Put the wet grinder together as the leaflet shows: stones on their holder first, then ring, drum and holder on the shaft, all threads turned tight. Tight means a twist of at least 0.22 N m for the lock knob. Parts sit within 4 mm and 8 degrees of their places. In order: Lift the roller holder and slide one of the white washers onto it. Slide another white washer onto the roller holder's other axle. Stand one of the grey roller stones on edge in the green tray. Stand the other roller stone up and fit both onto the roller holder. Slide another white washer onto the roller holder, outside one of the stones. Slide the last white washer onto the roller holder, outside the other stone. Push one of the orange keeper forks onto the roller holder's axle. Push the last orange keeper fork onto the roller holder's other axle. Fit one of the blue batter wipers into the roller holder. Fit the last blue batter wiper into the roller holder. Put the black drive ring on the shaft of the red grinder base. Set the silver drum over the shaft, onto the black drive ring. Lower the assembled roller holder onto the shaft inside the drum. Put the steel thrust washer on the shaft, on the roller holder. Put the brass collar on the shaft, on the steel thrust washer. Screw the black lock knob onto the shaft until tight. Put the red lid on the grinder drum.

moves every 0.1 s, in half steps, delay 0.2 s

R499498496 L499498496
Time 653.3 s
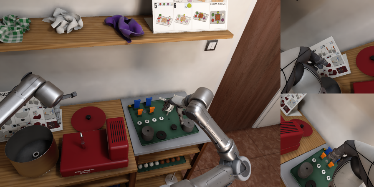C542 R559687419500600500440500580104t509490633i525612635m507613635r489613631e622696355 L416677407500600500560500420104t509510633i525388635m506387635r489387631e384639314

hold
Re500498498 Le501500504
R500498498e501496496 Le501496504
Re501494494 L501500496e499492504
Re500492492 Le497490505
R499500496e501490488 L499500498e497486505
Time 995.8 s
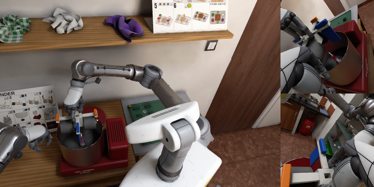C542 R441682406501600493468494405020t515526633i517574635m507549567r489546560e529651450 L411693371493600506437500422010t515468634i516430636m507454580r489457571e390663266

Rt505542482
Rt505542482
Rt505542482
Rt505542482
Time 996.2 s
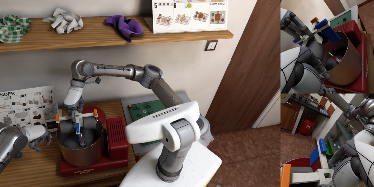C542 R441682406501600493468494405020t515526633i517574635m507549567r489546560e529651450 L411693371493600506437500422010t515468634i516430636m507454580r489457571e390663266

Rt505542482
R504490499502504500500t505542482
R502496499504506499500t505542482e498494500
R502504499506508500500t505542482
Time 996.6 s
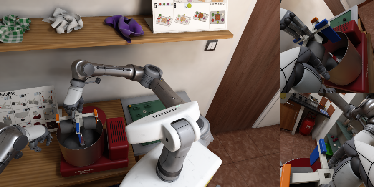C542 R441682406501600493467494406020t515526633i517574635m507549567r489546560e529650450 L411694371493600506437500422010t515468634i516430636m507454580r489457571e390663266

R502514499504506499500t505542482
R504524499502504499500t505542482
R504532499502502500500t505542482e500520498
R504536499t505542482e499524498
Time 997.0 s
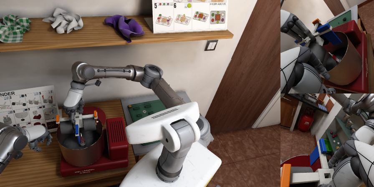C542 R441687406502600496463497407020t515526633i517574635m507549567r489546560e530652451 L411693371493600506437500422010t515468634i516430636m507454580r489457571e390663266

R505536497t505542482e499524498
R505532497t505542482e497522497
R504520499t505542482e499516498
R504516499t505542482e497512497
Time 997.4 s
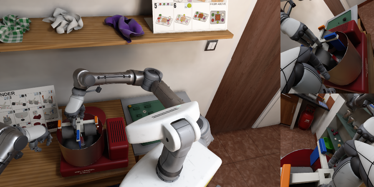C542 R441697406502600497463498407020t515526633i517574635m507549567r489546560e531658450 L411694371493600506437500422010t515468634i516430636m507454580r489457571e390663266

R504510499t505542482e495508497
R504502499t505542482e497506497
R504494499t505542482e498498500
Rt505542482e496496499
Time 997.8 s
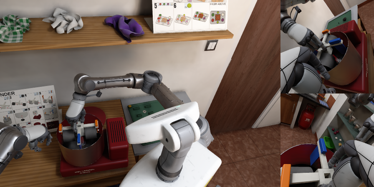C542 R441703406502600497463498407020t515526633i517574635m507549567r489546560e531660450 L411693371493600506437500422010t515468634i516430636m507454580r489457571e390663266

Rt505542482
Rt505542482
R504488499t505542482
Rt505542482
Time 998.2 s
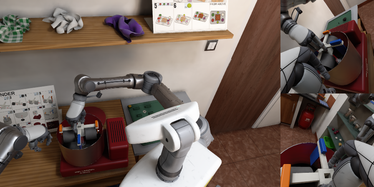C542 R441703406502600497463498407020t515526633i517574635m507549567r489546560e531660450 L411693371493600506437500422010t515468634i516430636m507454580r489457571e390663266

Rt505542482
Rt505542482
Rt505542482
R504488499t505542482
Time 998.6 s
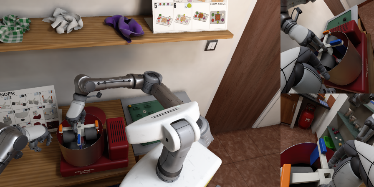C542 R441703406502600497463498407020t515526633i517574635m507549567r489546560e531660450 L411694371493600506437500422010t515468634i516430636m507454580r489457571e390663266

R504492499t505542482
R504496499t505542482
R505502497t505542482
R504508499t505542482
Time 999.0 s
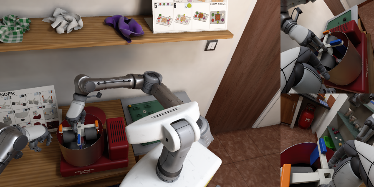C542 R441704406502600497463498407020t515526633i517574635m507549567r489546560e531661450 L411693371493600506437500422010t515468634i516430636m507454580r489457571e390663266

R504512499t505542482
R504514499t505542482e499510498
R505518497t505542482e499510498
R505520497t505542482e499518496
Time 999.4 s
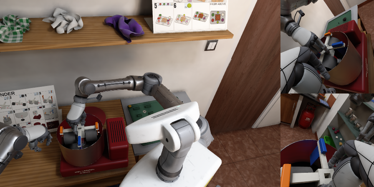C542 R441709406502600497463498407020t515526633i517574635m507549567r489546560e532664450 L411694371493600506437500422010t515468634i516430636m507454580r489457571e390663266

R505522497t505542482e501518496
R504524499501502502500t505542482e501518496
R504524499t505542482e501518496
R505520497t505542482e499516496
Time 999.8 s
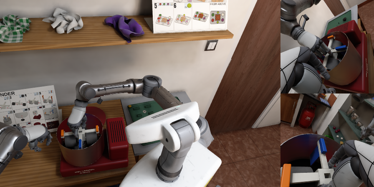C542 R441716406502600497462498407020t515526633i517574635m507549567r489546560e532668449 L411693371493600506437500422010t515468634i516430636m507454580r489457571e390663266

R507514498500500502500t505542482e499510498
R504516499t503531490i504469489e499506498
R504510499t501509498i501490498
R504506499t500500499i501501500
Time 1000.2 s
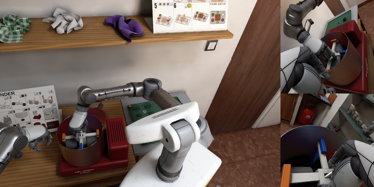C542 R441722406500600497462497407020t514525634i516574635m507549567r489546560e533671449 L411693371493600506437500422010t515468634i516430636m507454580r489457571e390663266

Rt500499500i501501500
hold
Ri500501500
Rt500499500i500503500
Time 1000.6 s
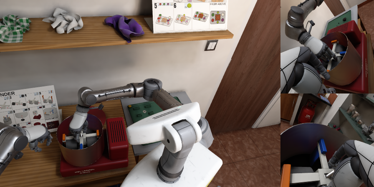C542 R441723406500600497462498407024t514522634i517576635m507549567r489546560e533671449 L411693371493600506437500422010t515468634i516430636m507454580r489457571e390663266

Rt499494499i500509500m500499505r500499504
Rt499491500i500511500m500499506r500497507
Rt499491500i500507500m500499512r500497507
Rt499496501m500499509r500499506
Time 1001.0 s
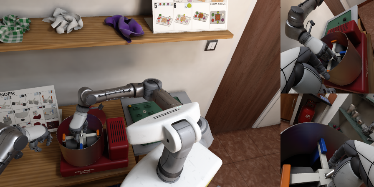C542 R441723406500600497462498408033t513517633i517584635m507548570r489545564e533671449 L411693371493600506437500422010t515468634i516430636m507454580r489457571e390663266

Rt500501500i500499500m500500508r500500504
R507498498m499501509r500500503
R507488498m499501508r500500502
R504474499t500501500m500501506
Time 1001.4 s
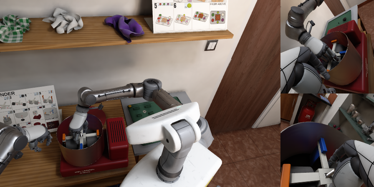C542 R441723406501600497462498407036t513515634i517586635m507547581r489544570e533671449 L411693371493600506437500422010t515468634i516430636m507454580r489457571e390663266

R504454499m500501504
R504438499m500500502
R504430499m500499495
R504432499m500499493
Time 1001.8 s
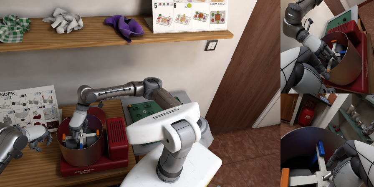C542 R441716406500600497462498408036t513515634i517586635m506548588r489544571e533667450 L411693371493600506437500422010t515468634i516430636m507454580r489457571e390663266

R502446500
R502464500m500500497
R502482499
hold
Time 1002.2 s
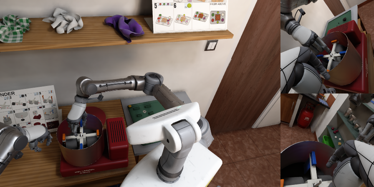C542 R441704406500600498462498408035t513515634i517586635m506547581r489544571e532661451 L411693371493600506437500422010t515468634i516430636m507454580r489457571e390663266

hold
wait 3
R502500500
hold
hold
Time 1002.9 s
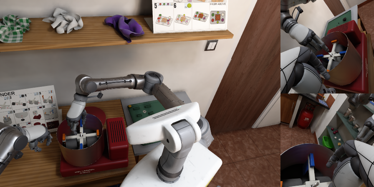C542 R441703406501600497462498408035t513515634i517586635m506547580r489544571e532661451 L411693371493600506437500422010t515468634i516430636m507454580r489457571e390663266

hold
R504498501t500499501i500502501
Rt499494502i499509502
Rt497484501i499518501
Rt497479499i500521498
Rt497481497i500516497
Ri501509498
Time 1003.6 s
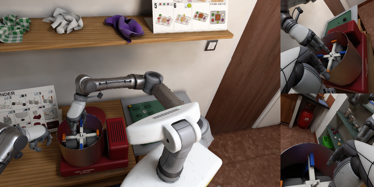C542 R441703406500600497462498408058t510501635i516603636m506547580r489544571e532661451 L411693371493600506437500422010t515468634i516430636m507454580r489457571e390663266

Rt499495499
hold
hold
R507492504500502500500t501507501i500492501e503490503
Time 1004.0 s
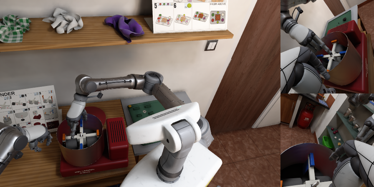C542 R441703406501600497462498408075t509489633i517613634m506547580r489544571e532661451 L411693371493600506437500422010t515468634i516430636m507454580r489457571e390663266

R515484512500506500500t502511501i500489501
R530476528500512500500t502512501i500487501
R548474547500518500500t502510500i500489500
R564478564500522500500t502510497i500489496
